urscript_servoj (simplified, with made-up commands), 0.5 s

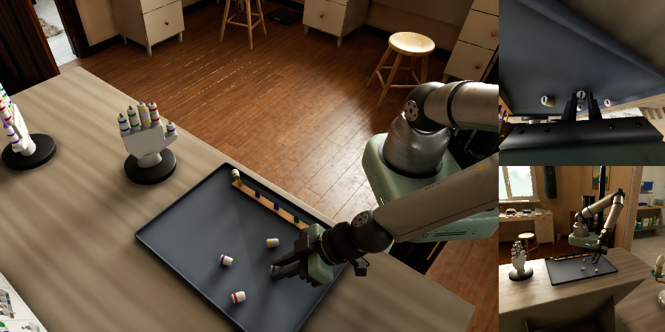R joints -101 53 -57 128 -7 0 81, 429 284 22, 70 -12 -71, 17 99 0, 18. Torso joints 528. Base. Camera 531 684 743, -6 -70 -71, -100 8 1
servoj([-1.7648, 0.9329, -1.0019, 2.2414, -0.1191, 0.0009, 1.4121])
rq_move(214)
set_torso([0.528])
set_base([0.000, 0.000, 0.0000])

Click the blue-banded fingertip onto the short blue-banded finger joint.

servoj([-1.4574, 0.6738, -0.8890, 2.0925, -0.0974, 0.3668, 1.3173])
rq_move(254)
set_base([0.000, 0.000, -0.0001])
